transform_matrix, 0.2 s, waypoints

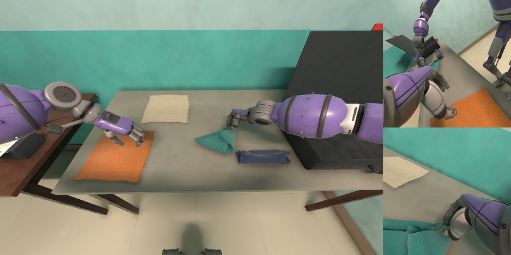R 590 -191 40, 1 21 -98, 100 0 1, 13, tips 15 36 123, 21 64 125, 4 64 125, -12 61 122. L 429 231 123, 0 -2 -100, 0 100 -2, 50, tips 15 -15 124, 21 -79 125, 4 -79 125, -13 -80 122. Base. Head 0 49. Camera 162 0 519, 66 0 -75, 0 -100 0
right matrix: -0.003 1.000 0.008 0.590 0.979 0.001 0.206 -0.191 0.206 0.009 -0.979 0.040; gripper: 0.013; thumb: 0.015 0.036 0.123; index: 0.021 0.064 0.125; middle: 0.004 0.064 0.125; ring: -0.012 0.061 0.122
left matrix: -1.000 0.000 0.005 0.429 0.000 1.000 -0.017 0.231 -0.005 -0.017 -1.000 0.123; gripper: 0.050; thumb: 0.015 -0.015 0.124; index: 0.021 -0.079 0.125; middle: 0.004 -0.079 0.125; ring: -0.013 -0.080 0.122
base: 0.000 0.000 0.000
head: 0.001 0.852

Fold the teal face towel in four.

right matrix: -0.003 1.000 0.008 0.589 0.979 0.002 0.206 -0.191 0.206 0.009 -0.979 0.048; gripper: 0.024; thumb: 0.015 0.027 0.125; index: 0.021 0.070 0.126; middle: 0.004 0.069 0.126; ring: -0.012 0.067 0.122
left thumb: 0.015 -0.014 0.124
